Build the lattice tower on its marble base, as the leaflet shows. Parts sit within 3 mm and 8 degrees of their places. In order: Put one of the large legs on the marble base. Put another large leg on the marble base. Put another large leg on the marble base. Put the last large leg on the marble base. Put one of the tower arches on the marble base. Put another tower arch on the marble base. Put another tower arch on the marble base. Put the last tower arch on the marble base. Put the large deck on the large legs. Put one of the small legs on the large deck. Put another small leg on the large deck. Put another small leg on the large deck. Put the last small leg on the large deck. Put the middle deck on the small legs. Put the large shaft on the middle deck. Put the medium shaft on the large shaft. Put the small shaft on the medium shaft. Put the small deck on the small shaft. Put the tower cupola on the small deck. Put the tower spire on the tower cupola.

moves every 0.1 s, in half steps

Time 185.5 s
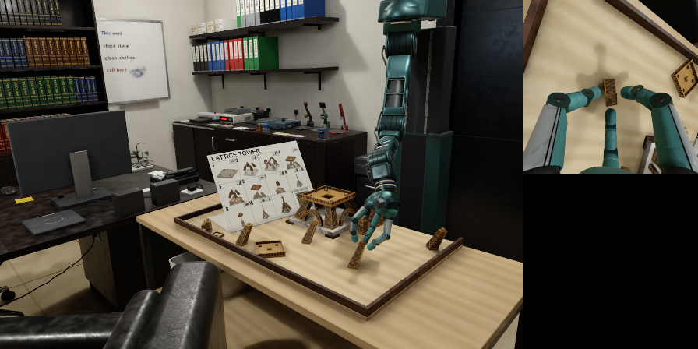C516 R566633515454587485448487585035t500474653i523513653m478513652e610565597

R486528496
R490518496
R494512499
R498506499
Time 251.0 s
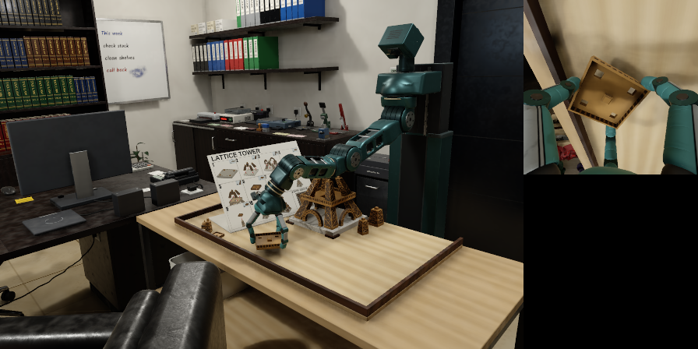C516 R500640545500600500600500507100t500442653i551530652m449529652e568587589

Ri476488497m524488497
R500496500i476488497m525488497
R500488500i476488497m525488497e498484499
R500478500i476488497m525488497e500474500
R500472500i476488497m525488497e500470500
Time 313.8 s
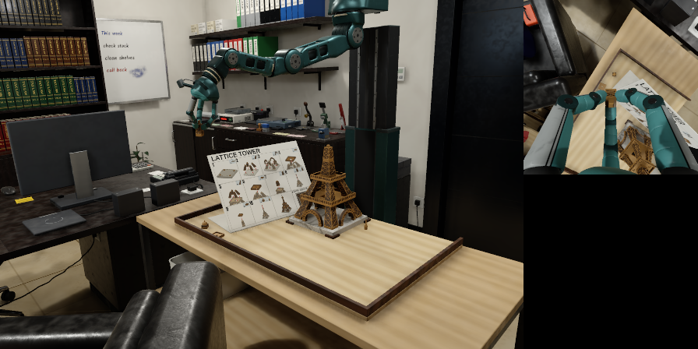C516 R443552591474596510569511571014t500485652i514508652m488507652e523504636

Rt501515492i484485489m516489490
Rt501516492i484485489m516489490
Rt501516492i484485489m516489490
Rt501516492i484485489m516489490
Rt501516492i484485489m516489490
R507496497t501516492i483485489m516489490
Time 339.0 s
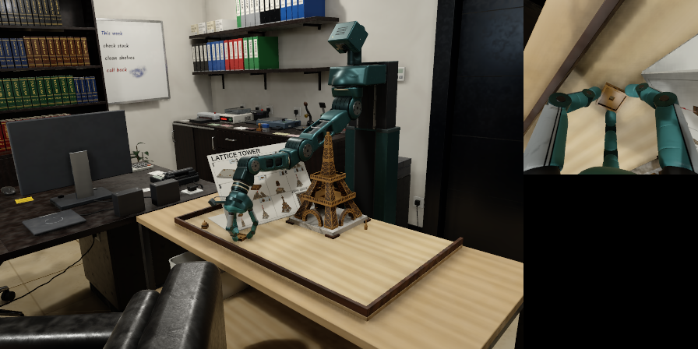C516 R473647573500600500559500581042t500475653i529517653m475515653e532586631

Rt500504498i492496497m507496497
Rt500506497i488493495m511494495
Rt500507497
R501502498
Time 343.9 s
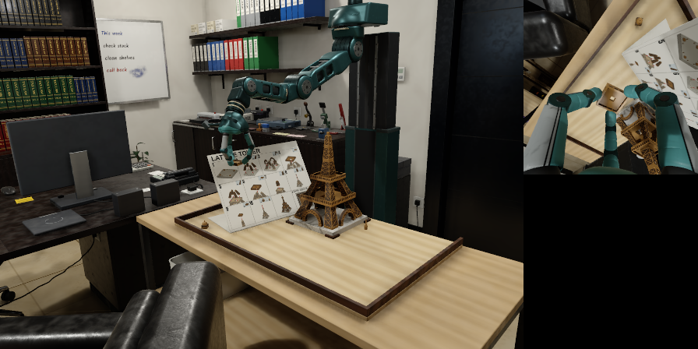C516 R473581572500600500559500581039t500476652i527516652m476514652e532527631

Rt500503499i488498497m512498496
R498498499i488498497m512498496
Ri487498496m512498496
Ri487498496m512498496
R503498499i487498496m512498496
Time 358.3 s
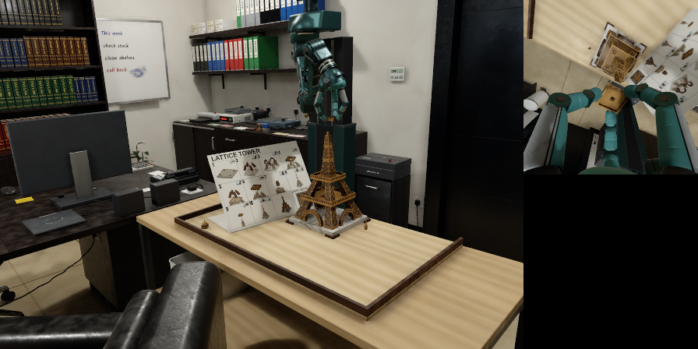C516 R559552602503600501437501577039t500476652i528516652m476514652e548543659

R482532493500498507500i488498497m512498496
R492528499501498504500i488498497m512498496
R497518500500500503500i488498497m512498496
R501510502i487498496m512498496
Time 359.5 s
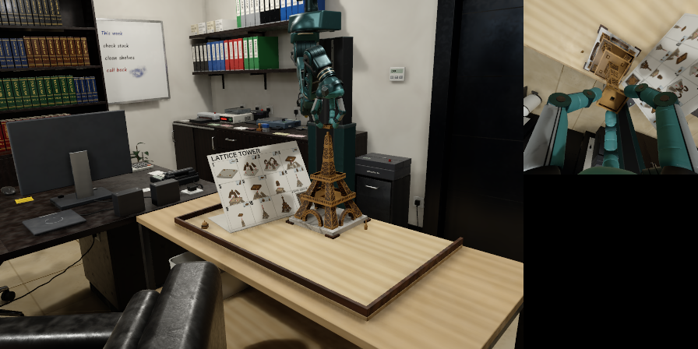C516 R557558601499600502436498577039t500476652i528516652m476514652e548546661

R497504500499500498500i488498497m512498496
R497508500i488498497m512498496
R497512500i488498497m512498496
R497514500i487498496m512498496
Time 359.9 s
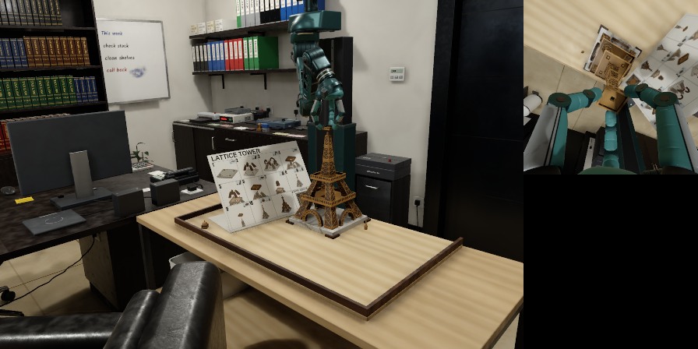C516 R556560601500600501436499577039t500476652i528516652m476514652e548547662

R497512500i487498496m512498496
R500510500i487498496m512498496
R500512500i488498497m512498496
R500516500i488498497m512498496
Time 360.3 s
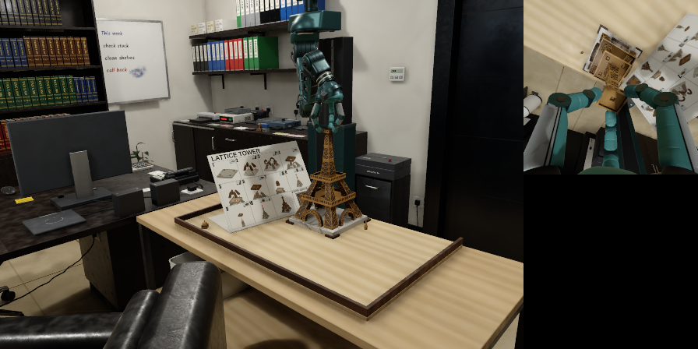C516 R556562601500600501436499577039t500476652i528516652m476514652e548548663

R500516500i488498497m512498496
R500512500499500498500i487498496m512498496
R501506502i487498496m512498496
R498502501i487498496m511498496
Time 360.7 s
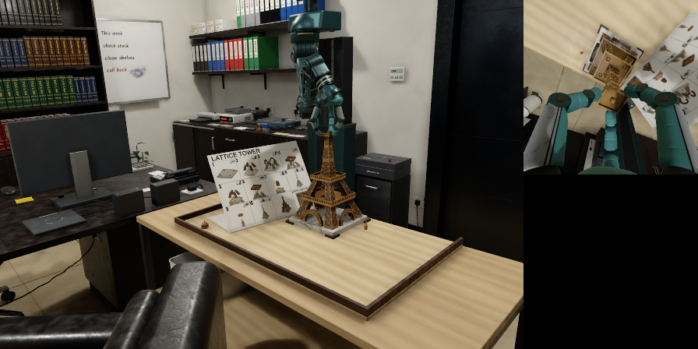C516 R556565601501600501436500577039t500476652i528516652m476514652e547550665

Ri488498497m512498496
R500500500i488498497m512498496
Ri488498497m512498496
Ri487498496m512498496
Ri487498496m512498496
Ri487498496m512498496
Rt500502500i491499498m508498498
Rt500501500i498500500m502500500
Rt500499500i501500500m499500500
Rt500498500i501501500m499501500
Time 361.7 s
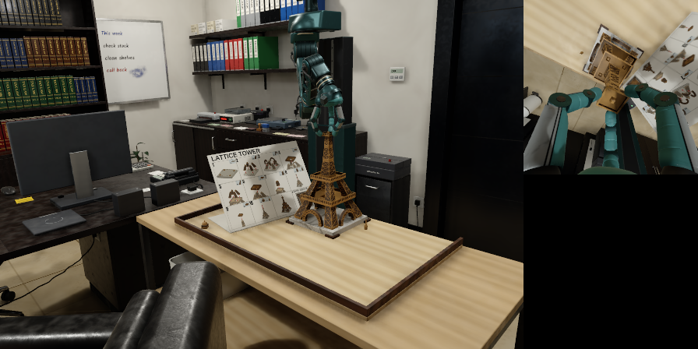C516 R556565601501600500436500577042t500475652i529517652m474515652e547550665

Rt500498500i501501500m499501500
Rt500497500i502501500m498501500
Rt500492500i506503500m495503500
Rt500487500i509505500m491505500
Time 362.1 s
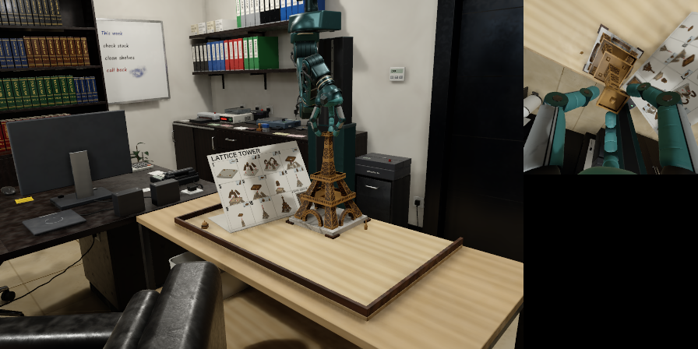C516 R556565601501600501436500577051t500469652i532519652m471517652e547550665

Ri506504500m493504500
Ri502501500
Ri499499500
Rt500499500i498499500
hold
R500492500
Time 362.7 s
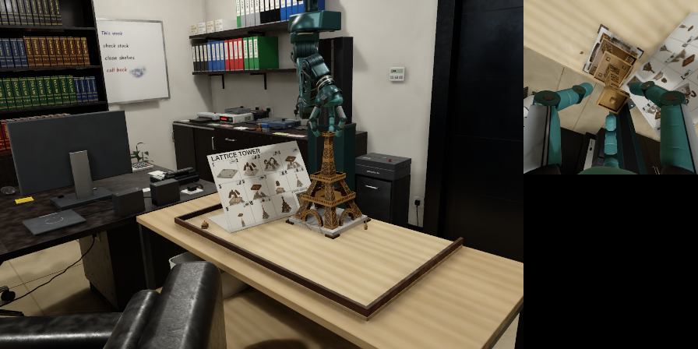C516 R556565601501600501436500577064t500460652i535520652m465520653e547550665

R500484500
R500474500
R500468500
R500472500
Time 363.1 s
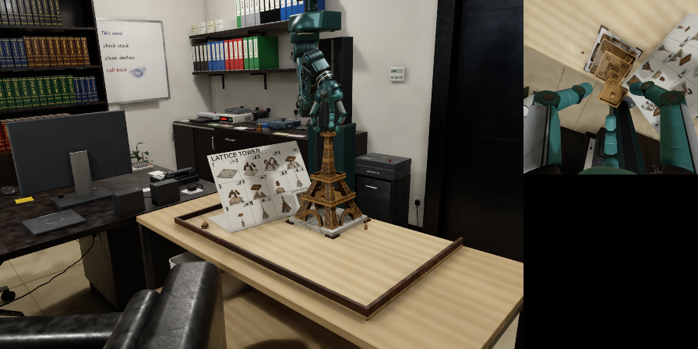C516 R556560601501600500436500577063t500460652i535520652m465520653e547548663

R498482501
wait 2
R500500500
hold
R500498500t500503500i497498500m503498500
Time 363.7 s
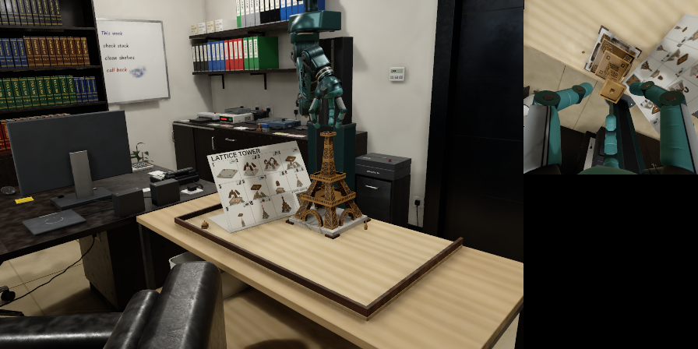C516 R556558601501600501436500577063t500460652i535520652m465520653e547546662

R500492500t500509500i492496500m508495500
R499480498t500512500i490494500m510494500
R493464498499502498500t500512500i490494500m511494500
R484452495498506497500t500502499i497498499m503498499
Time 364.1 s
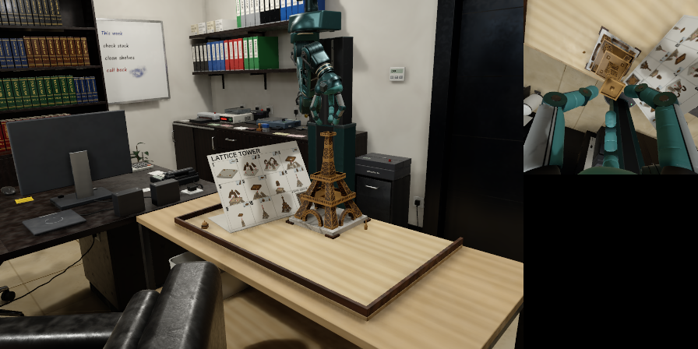C516 R555554601501600500437500577042t500472652i526515653m474515653e547544660

R469446489492512493500t500505498i493496497m507496497
R452448484488516491500t500502500i497498500m502499500
R427454480487518493500t500504500i497498500m504498500
R409460479485518494500t500505499i495497499m506497499
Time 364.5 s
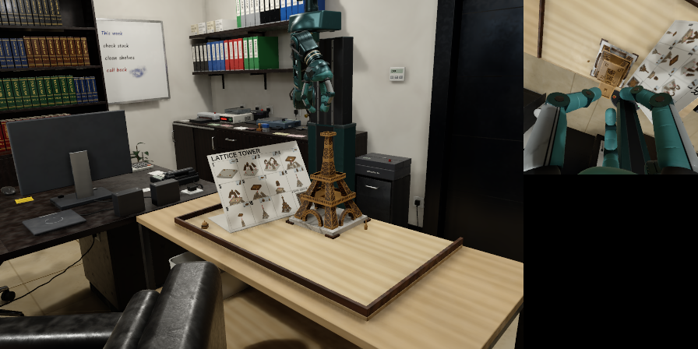C516 R545543597506600492446510584033t500475652i522512652m479512652e539538657

R394466480486516498500t500499500i501500500m499500500
R387470484487512503500t500502500i497498499m503498499
R385476488489510506500t500498502i502501502m497502502
R384480490488510507500t500499501
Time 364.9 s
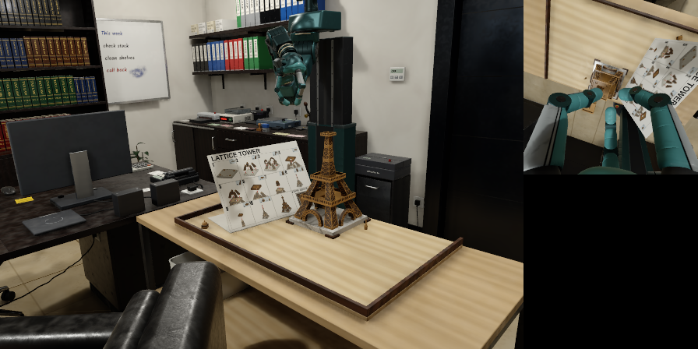C516 R521536593504598482454517587028t500477652i519511651m481511651e525534658

R386484492489510506500
R384486490488512504500m499501500
R384488493487514503500
R382488494486516501500
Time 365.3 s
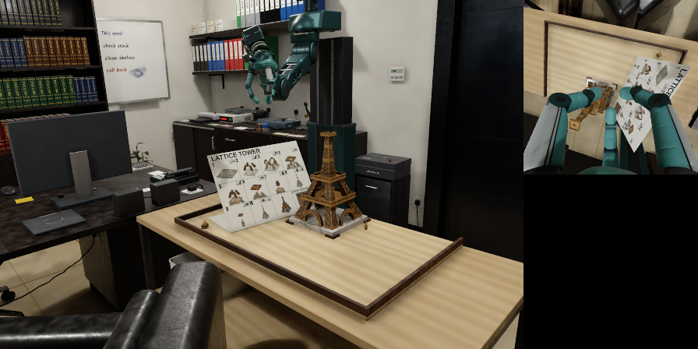C516 R496533591499596474461524589032t500475652i521512653m479512652e512529662

R382488494484516499500
R384488496484516499500
R385490498483518501500
R388490498483520501500
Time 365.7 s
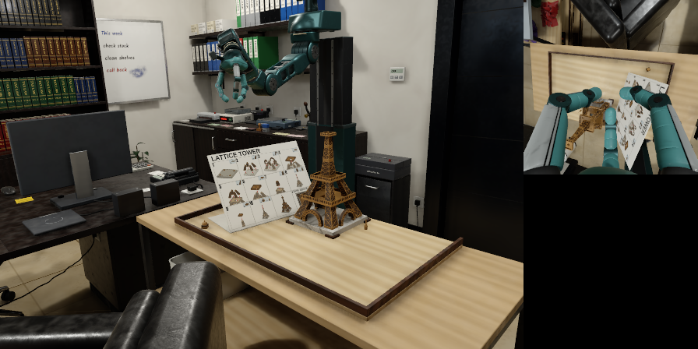C516 R470530590496593463473535590032t500475652i521512653m479512652e501524667

R394490500483520501500
R407490501483518501500
R424494503486516501500
R443494501488512501500
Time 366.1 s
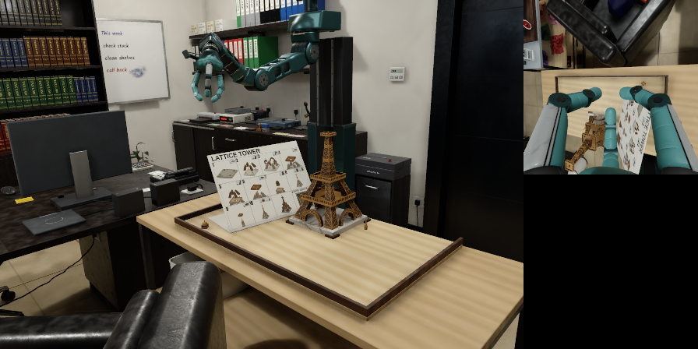C516 R450528590491588454485545588032t500475652i521512653m479512652e493519672

R463496501493510500500
R479498499496506501500
hold
R497500500
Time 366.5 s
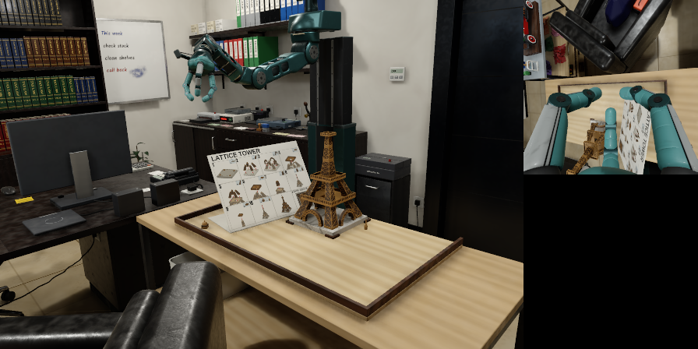C516 R444528590488586451489548587032t500475652i521512653m479512652e491518673

hold
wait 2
R501504502
R500514500e500514500
R500524500e500524500
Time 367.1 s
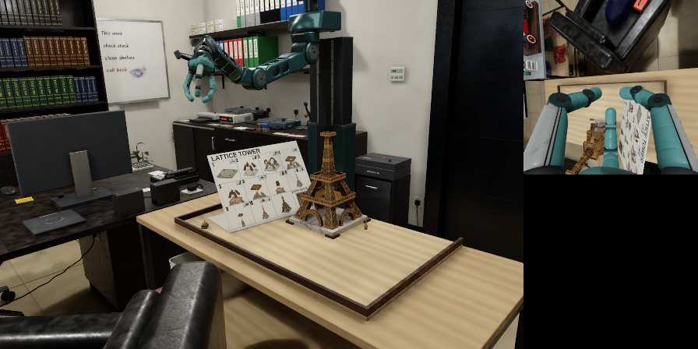C516 R444529590488586451489548587032t500475652i521512653m479512652e491519673

R500530500e500532500
R500536500e502538499
R500546500e502546499
R500554500e503550500
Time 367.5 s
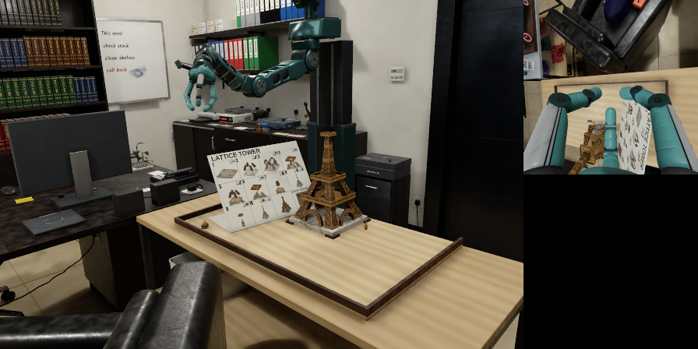C516 R444538590488586451489548587032t500475652i521512653m479512652e491528673

R500550500e503548500
R500544500e500544500
R500542500e500544500
R500544500e500544500
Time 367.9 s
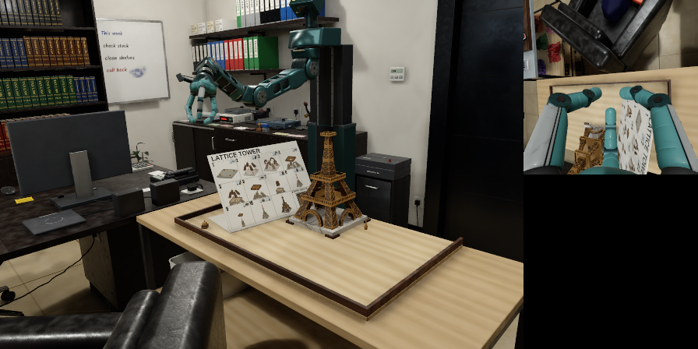C516 R444548590488586451489548587032t500475652i521512653m479512652e491538673

R500542500e502544499
R500542500e500544500
R500548500e502548499
R500548500e503548500
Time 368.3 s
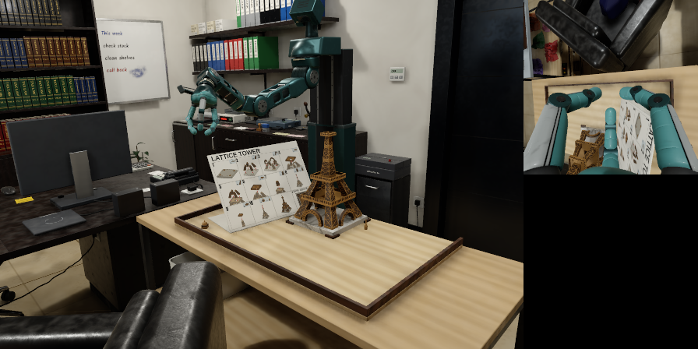C516 R444558590488586451489548587032t500475652i521512653m479512652e491548673

R500544500e500544500
R500542500e500544500
R500544500e500544500
R500544500e500544500
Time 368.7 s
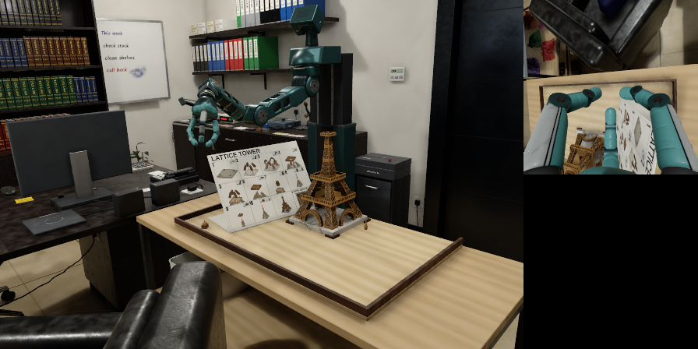C516 R444568590488586451489548587032t500475652i521512653m479512652e491557673

R500542500e500544500
R500546500e500546500
R500544500e500546500
R500544500e500546500
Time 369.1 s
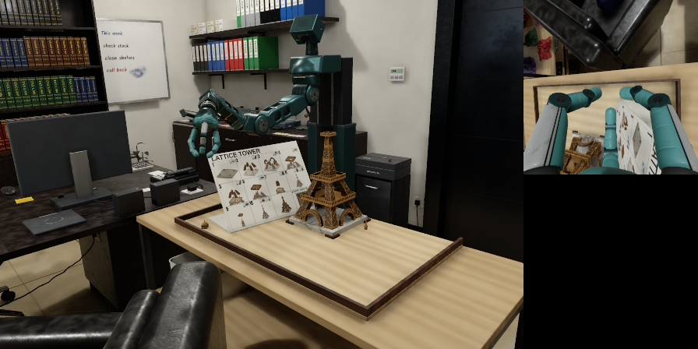C516 R444578590488586451489548587032t500475652i521512653m479512652e491567673

R500544500e500546500
R501546502e500548500
R500546500e500548500
R500546500e500546500
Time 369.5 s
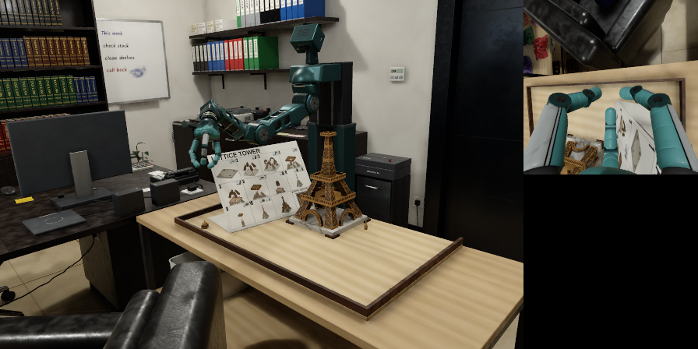C516 R444587590488586451489548587032t500475652i521512653m479512652e491577673

R500540500e500542500
R500532500e499538498
R500524500e499528498
R500516500
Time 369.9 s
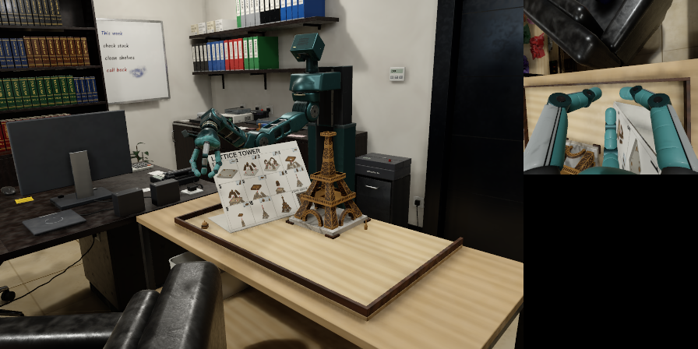C516 R444595590488586451489548587032t500475652i521512653m479512652e491585673

hold
hold
hold
hold
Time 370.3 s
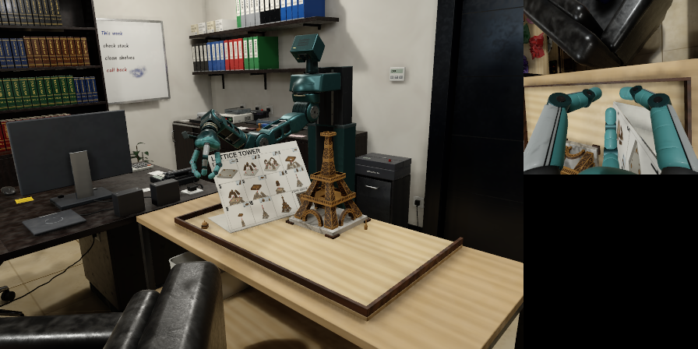C516 R444595590488586451489548587032t500475652i521512653m479512652e491586673

R497502502500504497500
R492504503500510493500
R484506505499516486500
R475508507497524477500
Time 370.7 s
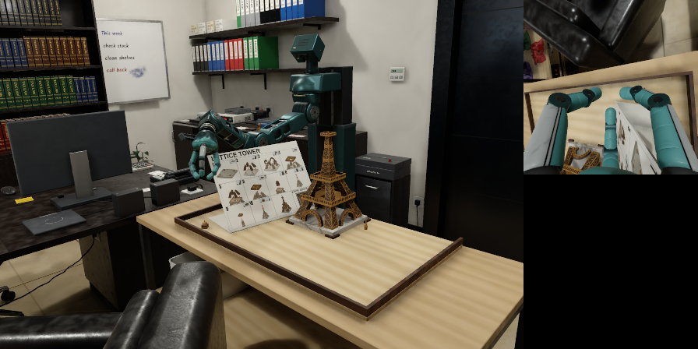C516 R442596591491587451501549587032t500475652i521512653m479512652e491585674

R463508508496534468500
R457512510494540462500
R453518514492544456500
R452526517487544454500
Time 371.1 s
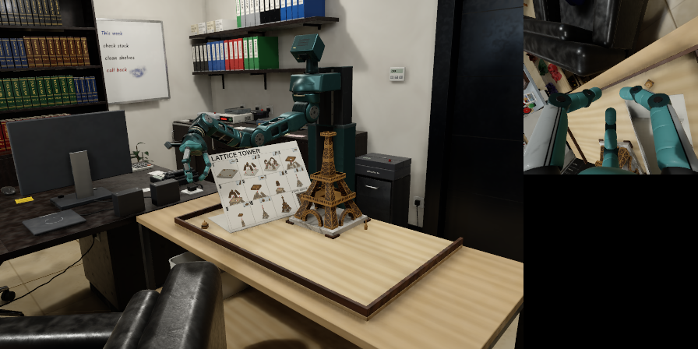C516 R433600593502585448541547578032t500475652i521512653m479512652e487581676

R457536520488538459500
R464546522490530467500
R480560523497514480500
R495576526504500492500
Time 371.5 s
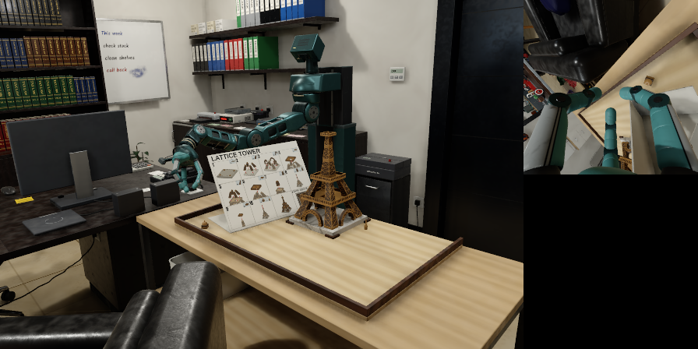C516 R427611598511581443563539567032t500475652i521512653m479512652e484582680

R515586529506484501500
R532590528505470506500
R541578521508462514500
R541564511511462521500
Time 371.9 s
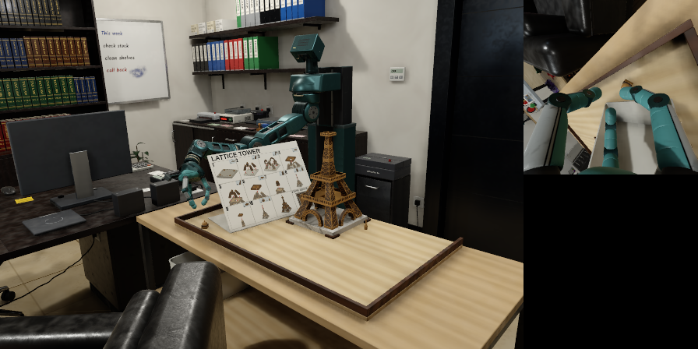C516 R433628603516585451544539581032t500475652i521512653m479512652e485592684

R536548500518462529500
R528540494521464534500
R518526491520470533500
R512520493518476527500
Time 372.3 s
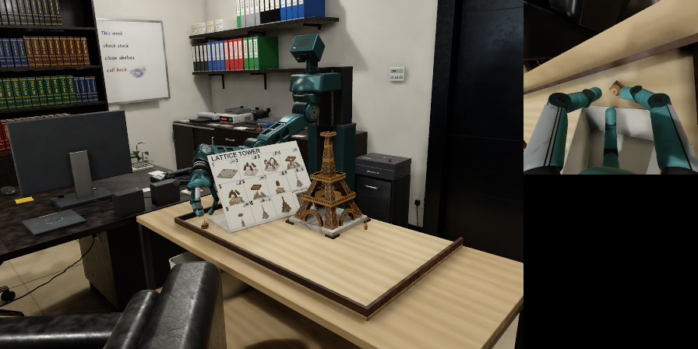C516 R439637603505594466513533594032t500475652i521512653m479512652e489594680

R506514498513484517500
R504510499507490510500
hold
R500502500
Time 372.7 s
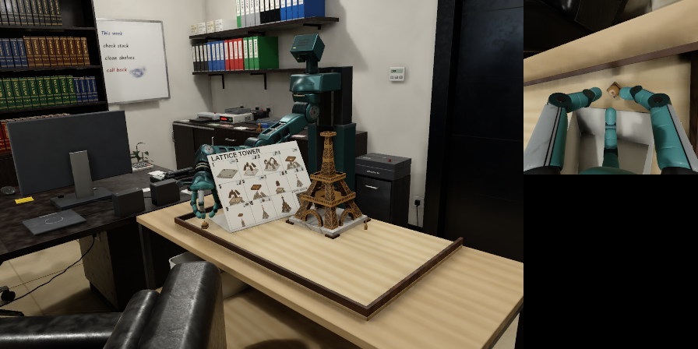C516 R439638602501596471505529596032t500475652i521512653m479512652e490593678

R500500500500500500500
R500500500
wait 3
R500504500
R499508498500498500500
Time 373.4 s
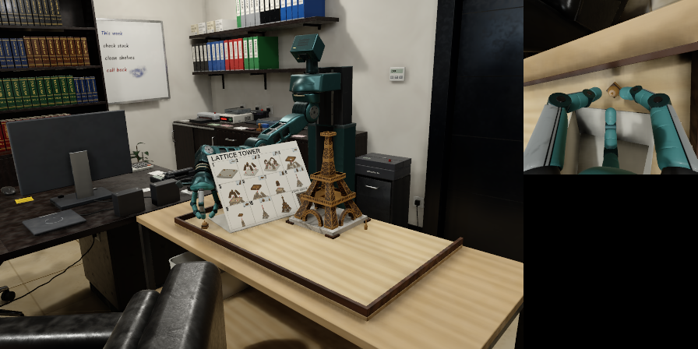C516 R439639602501596471505529596032t500475652i521512653m479512652e490593678

R499516498
R499522498500498500500
R500526500
R498524501
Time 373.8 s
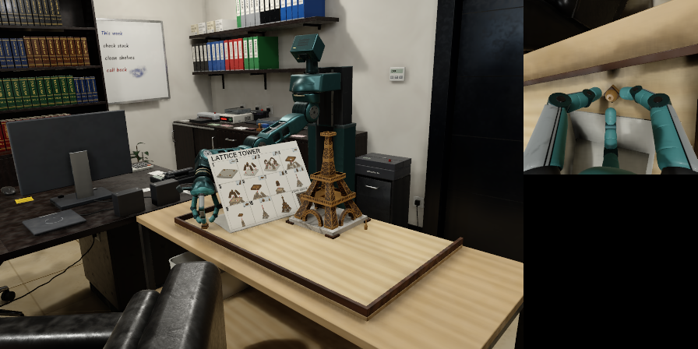C516 R439644602502596471504529596032t500475652i521512653m479512652e489591678

R498518501
R499510498
hold
hold
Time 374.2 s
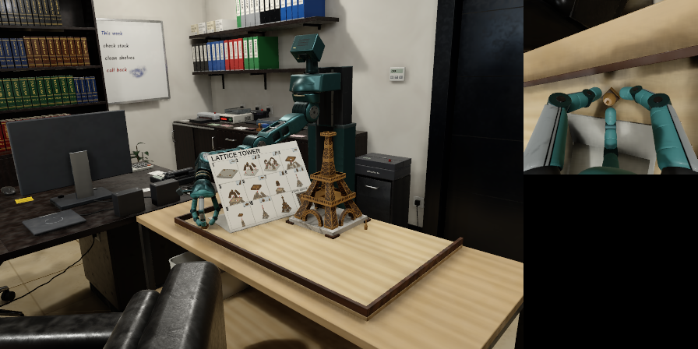C516 R439646602502596471504529596032t500475652i521512653m479512652e489590678

hold
Rt500505500i495497500m504498500
hold
Rt500505500i495497500m504498500
Rt500505500i495497500m504498500
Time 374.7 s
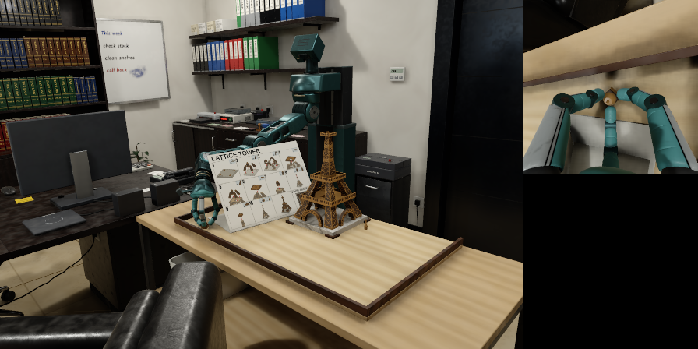C516 R439646602502596471504529596024t500480653i517510653m482511653e489590678

Rt500501500i499499499m501500500
Rt500503498i496497497m504498498
R500502503
R499502506i496498498
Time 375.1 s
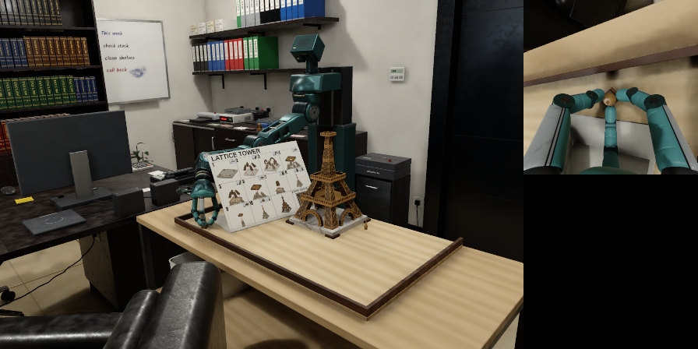C516 R439646602502596471504529596022t500480652i516509652m482510652e489590678

R497500510t500502499
R495500514
R493500518
R491500522
